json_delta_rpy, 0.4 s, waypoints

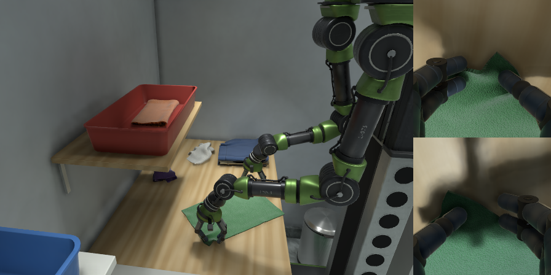R 322 -196 22, -12 0 -99, -98 13 12, 31, tips 0 -24 145, 12 24 147, -12 24 147. L 480 162 21, -11 1 -99, 99 9 -11, 31, tips 0 25 145, 12 -23 147, -12 -23 147. Base. Camera 392 937 806, 13 -89 -43, -99 -14 0

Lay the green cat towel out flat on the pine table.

{"right": {"position": {"x": -42.5, "y": 28.0, "z": -1.7}, "rotation": {"roll": 0.4, "pitch": 0.2, "yaw": 0.7}, "grip": 0.25, "thumb": {"thumb_x": 0.0, "thumb_y": -1.0, "thumb_z": 0.0}, "index": {"index_x": 0.0, "index_y": 0.0, "index_z": 0.6}, "middle": {"middle_x": 0.0, "middle_y": 0.3, "middle_z": 0.3}}, "left": {"position": {"x": 50.0, "y": -28.5, "z": -0.7}, "rotation": {"roll": -0.1, "pitch": 0.0, "yaw": -1.2}, "grip": 0.26, "thumb": {"thumb_x": 0.0, "thumb_y": 2.8, "thumb_z": 0.5}, "index": {"index_x": 0.0, "index_y": -0.5, "index_z": 0.5}, "middle": {"middle_x": 0.0, "middle_y": -0.6, "middle_z": 0.5}}, "base": {"forward": -0.1, "left": 0.0, "turn_left": 0.0}}
